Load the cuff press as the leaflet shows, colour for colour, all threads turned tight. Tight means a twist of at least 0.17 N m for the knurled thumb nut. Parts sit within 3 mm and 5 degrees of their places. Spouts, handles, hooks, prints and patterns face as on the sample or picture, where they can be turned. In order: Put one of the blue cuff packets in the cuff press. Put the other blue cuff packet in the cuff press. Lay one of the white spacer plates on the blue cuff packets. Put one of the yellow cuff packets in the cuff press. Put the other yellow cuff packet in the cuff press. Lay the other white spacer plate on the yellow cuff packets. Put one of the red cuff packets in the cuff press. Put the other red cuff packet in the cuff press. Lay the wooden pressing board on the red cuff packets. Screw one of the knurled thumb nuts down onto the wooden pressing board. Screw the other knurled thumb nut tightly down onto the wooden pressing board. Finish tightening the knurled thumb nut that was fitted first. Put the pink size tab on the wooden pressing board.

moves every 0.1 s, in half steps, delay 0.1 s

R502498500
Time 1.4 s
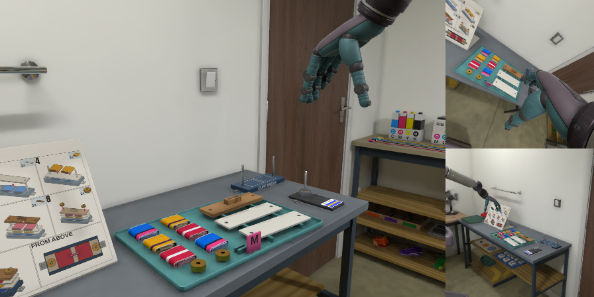C512 R545508401500600500441500580096t515488623i521606624m504606625r487607622l472604602e615418319

hold
Ri501500500r500489501l500498501
Ri502500500m501500500r500458494l502476507
Rm502500500r502436467l506446496
Rm502500500r503448447l507438468
R502500498i501500500r502475456l504461454
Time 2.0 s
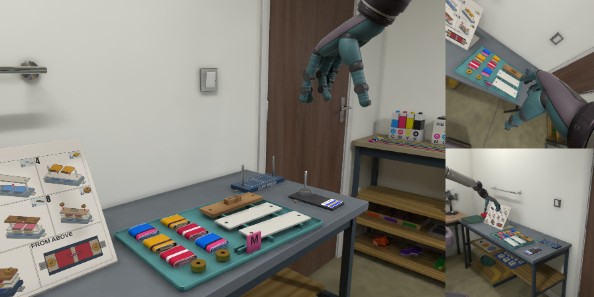C512 R545508401500600500441500580096t515488623i523606624m506606625r489543592l477551599e615418319

Rr501496478l502488462
hold
Rr500501495l501500494
B502498501
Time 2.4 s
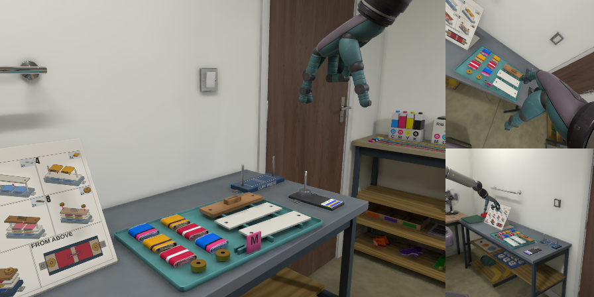C512 R545508400500600500441500580096t515488623i524605624m506606625r490539570l479539561e615418319

Rr500500498 B508493502
Rr500500499 B516485504
B524477506
B530470509
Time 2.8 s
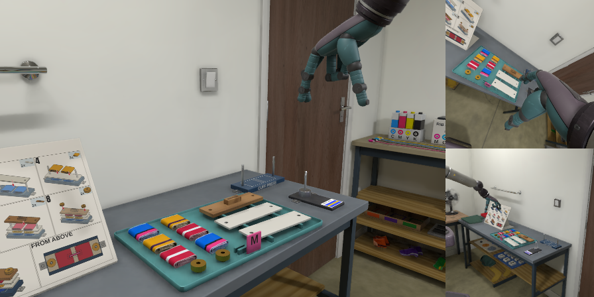C512 R545508405500600500440500580096t515488623i524605624m506606625r490540567l479539560e616418327

B536465511
B542461512
R500500502 B546457512
B548454513
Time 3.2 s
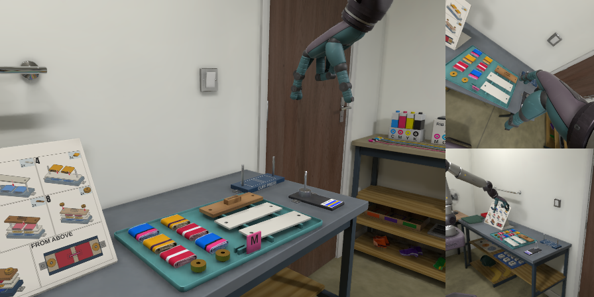C512 R545508425500600500437500578096t515488623i524605624m506606625r490540567l479539560e618418350

B549453514
B549453514
B548455514
B546457513
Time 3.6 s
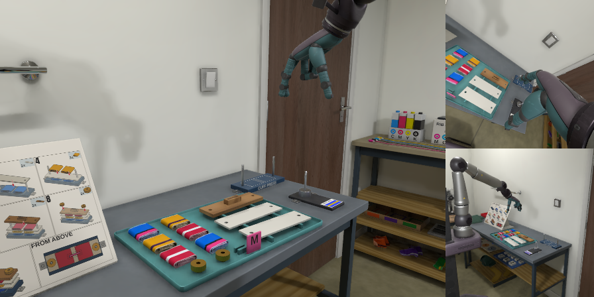C512 R543508451500600500434500575096t515488623i524605624m506606625r490540567l479539560e620418379

B542460512
B537465510
B530471509
B524477507
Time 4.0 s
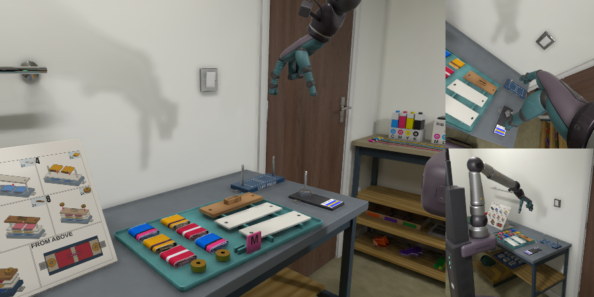C512 R541509473500600500432500573096t515488623i524605624m506606625r490540567l479539560e620418401

B516484505
B509491502
hold
hold
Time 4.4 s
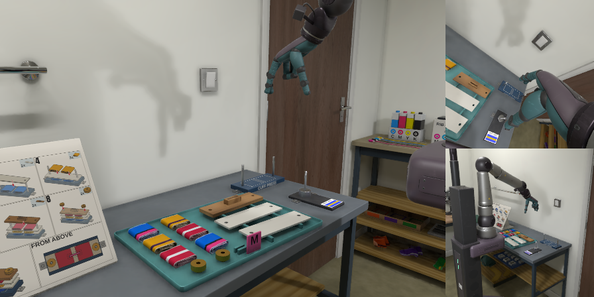C512 R540508480500600500431500572096t515488623i524605624m506606625r490540567l479539560e620418407

hold
hold
hold
hold
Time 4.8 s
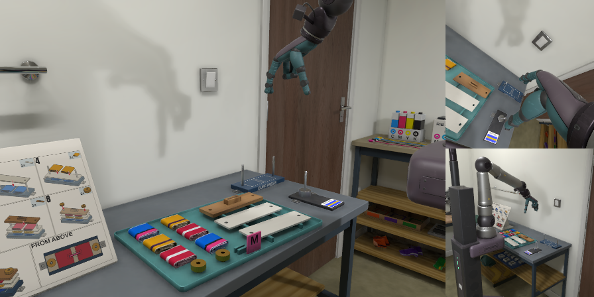C512 R540508479500600500431500572096t515488623i524605624m506606625r490540567l479539560e620418407

hold
R490496493t500511501i500485501m500488500
R475494484
R450488472t500513501i500487500m500488500
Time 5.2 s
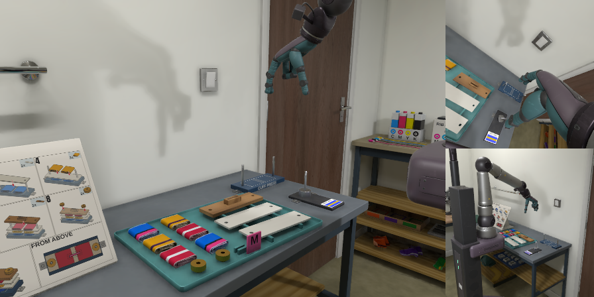C512 R538508478500600500431500572084t515496624i524593626m506597625r490540567l479539560e619418408

R433484461500502500500t500512500i500490500m500488500
R415482448t500512500i500495500m500488500
R408484437t500505500i500495500m500495500
R409490423t500504500i500497500m500496500
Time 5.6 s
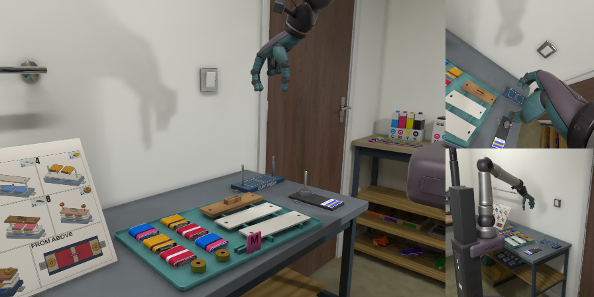C512 R525505470501600500432500573061t515509624i524585625m506585625r490540567l479539560e615419409

R414496414500502500500t500509500i500495500m500495499r500500498l500500499
R424504405t500503500i500499500m500498500r500500499l500501500
R433510399500504502500t501513499i500493500m500493499r500500498l500500499
R441518396t500497500i500501500m500501500r500500501l500500501
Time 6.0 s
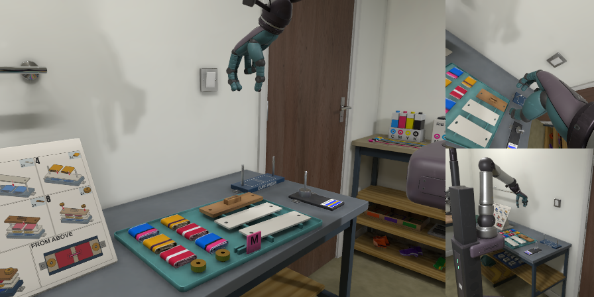C512 R510506454501600500432500574051t515515624i524581626m506581625r490540565l479539559e608419409

R445520394500504502500
R449524392500504500500r500500501
R452526390500504500500
R457526397
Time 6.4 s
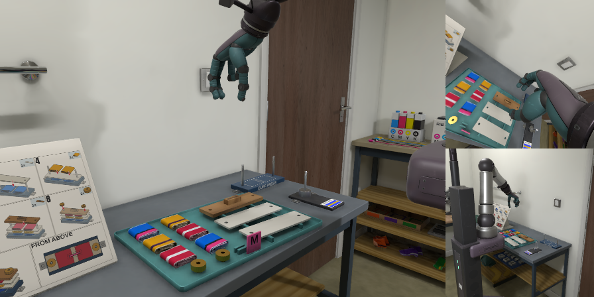C512 R500510435500600500434500575056t515511624i524582625m506582625r490540566l479539560e600421407

R462524407
R471518426
R480514446
R490506469
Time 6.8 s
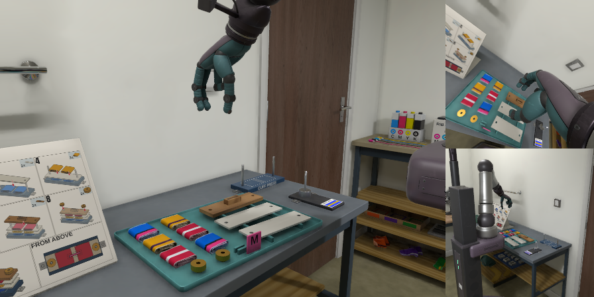C512 R494514420500600500435500576056t515511624i524582625m506582625r490540566l479539560e593423404

hold
hold
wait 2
R502498500500502500500
hold
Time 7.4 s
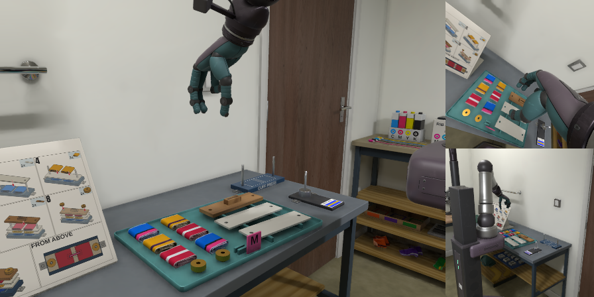C512 R493514419500600500435500576056t515511624i524582625m506582625r490540566l479539560e593423403

hold
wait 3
R504498500
R506498500
hold
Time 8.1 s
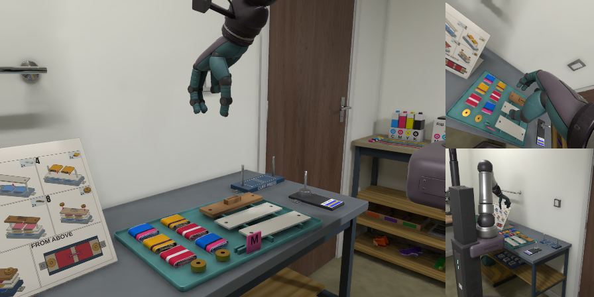C512 R493514419500600500435500576056t515511624i524582625m506582625r490540566l479539560e593423403

hold
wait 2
R502504500
R502514500e500516496
R502528500e500532496
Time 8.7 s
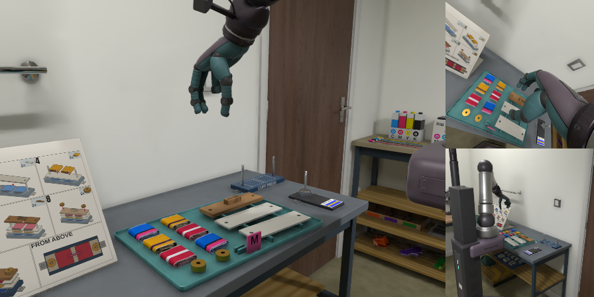C512 R493516419500600500435500576056t515511624i524582625m506582625r490540566l479539560e593423403

R502542500e502546496
R502550500e500550498
R502558500e496552498
R504560500e496552500
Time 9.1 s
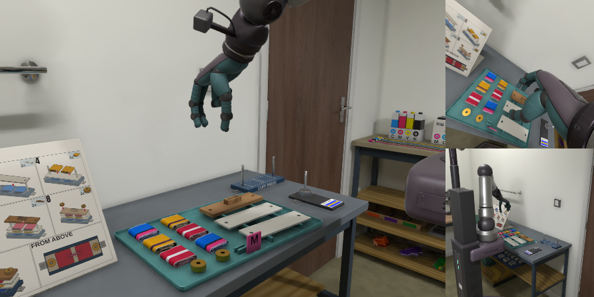C512 R493524419500600500435500576056t515511624i524582625m506582625r490540566l479539560e592432403

R502556500e498552500
R502550500e500552500
R502550500e500552500
R502550500e500552500
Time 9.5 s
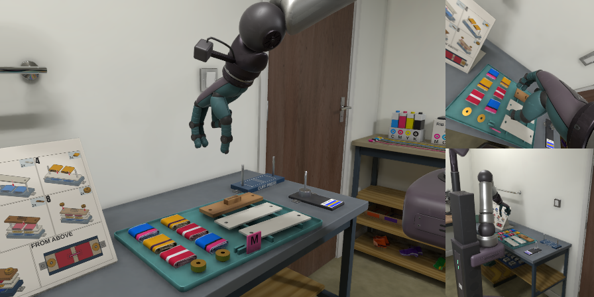C512 R493534419500600500435500576056t515511624i524582625m506582625r490540566l479539560e592441403

R504550500e500552500
R502550500e500552500
R502550500e500552500
R502550500e500552500
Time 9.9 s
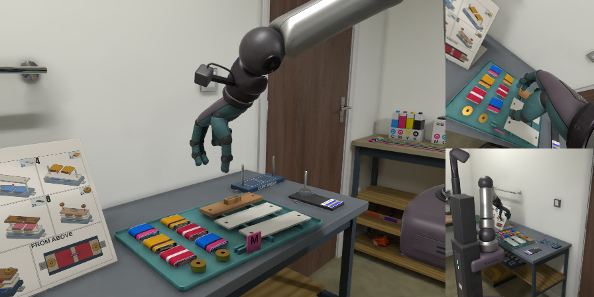C512 R493544419500600500435500576056t515511624i524582625m506582625r490540566l479539560e592451403

R502550500e500552500
R502550500e500552500
R502550500e500552498
R502548500e502550500
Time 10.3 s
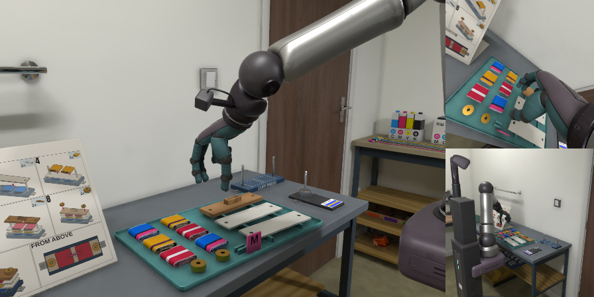C512 R493553419500600500435500576056t515511624i524582625m506582625r490540566l479539560e592460403

R502546500e502550500
R502540500e504550500
R502532500e506544500
R502518500
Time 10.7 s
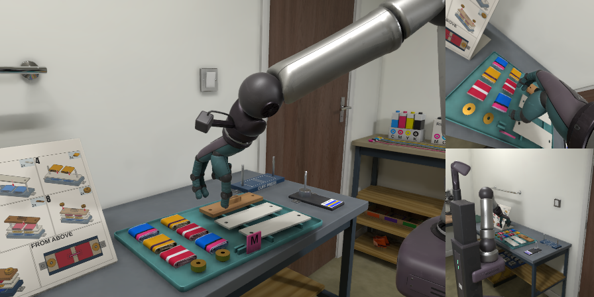C512 R493561419500600500435500576056t515511624i524582625m506582625r490540566l479539560e593469403

hold
hold
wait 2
R504498498
R513488485
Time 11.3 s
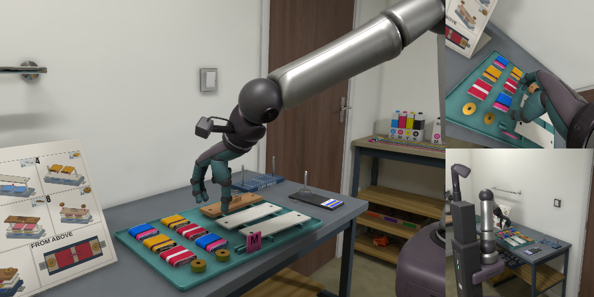C512 R493562419500600500435500576056t515511624i524582625m506582625r490540566l479539560e593470403

R526476472
R556470472
R579480485
R565516517
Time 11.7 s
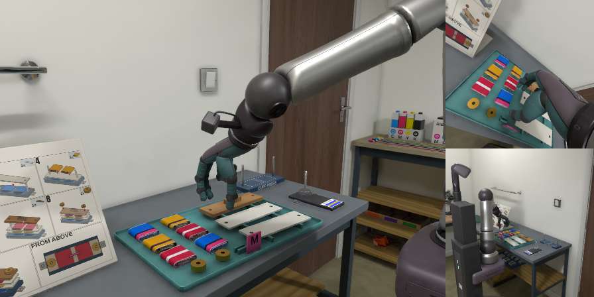C512 R499558415500600500435500576056t515511624i524582625m506582625r490540566l479539560e601468403

R529554542498500502500
R475576538
R441574518
R432558497
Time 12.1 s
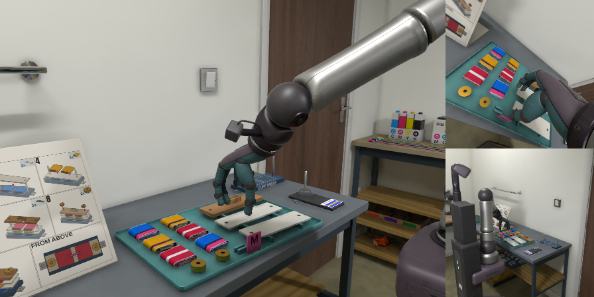C512 R502567420500600499435500576056t515511624i524582625m506582625r490540566l479539560e596469403

R446542494
R470522496
hold
R498500500
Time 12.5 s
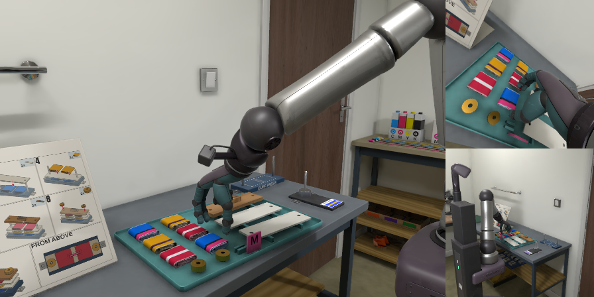C512 R493574419500600500435500576056t515511624i524582625m506582625r490540566l479539560e587472402

hold
hold
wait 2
R502510500504500502500
R502522498508500505500
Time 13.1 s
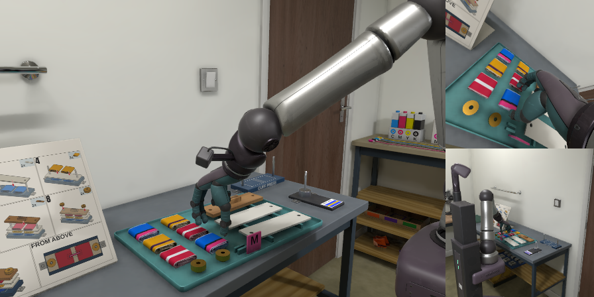C512 R493575419499600501435499576056t515511624i524582625m506582625r490540566l479539560e587472401

R502532498512500507500
R500530496509500509500
R502522498
R504512496500502502500
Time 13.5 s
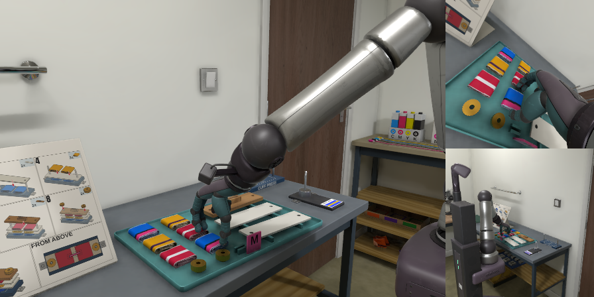C512 R492580419495600506435493576056t515511624i524582625m506582625r490540566l479539560e584474397

R506506494498500498500
R506502494496500496500
R509502493496500496500
R509500493496500498500
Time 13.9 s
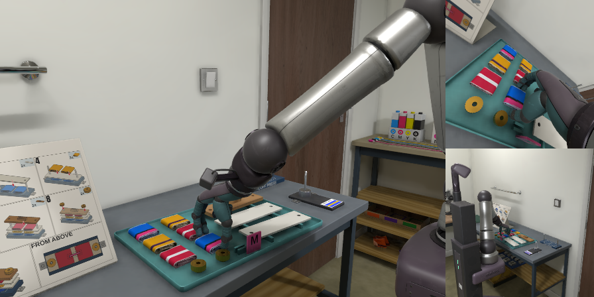C512 R494581418497600504436495576056t515511624i524582625m506582625r490540566l479539560e584474398

R509500493496500498500
R504500496494500498500
R502500500494500496500
R500504504
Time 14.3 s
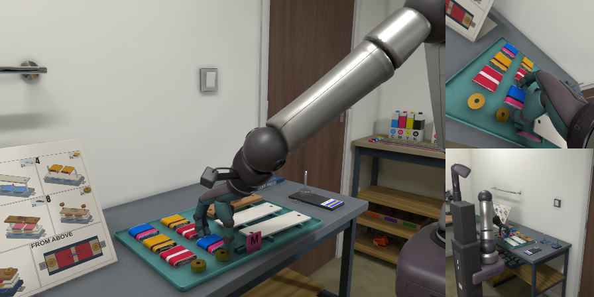C512 R494581417499600501435498576056t515511624i524582625m506582625r490540566l479539560e584474399

R500508504
R500512502m501500501
R502510500
hold
